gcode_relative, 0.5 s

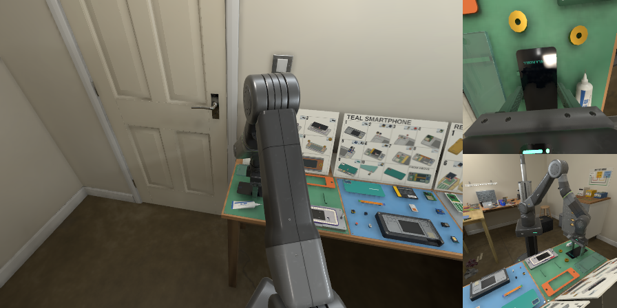R 478 344 18, 0 0 -100, -91 -41 0, 70. Base. Camera -99 53 726, 63 46 -63, 59 -81 0

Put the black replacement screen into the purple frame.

G91 G1 X1.3 Y-13.2 Z41.3 A0.0 B0.0 C0.0 S59.5
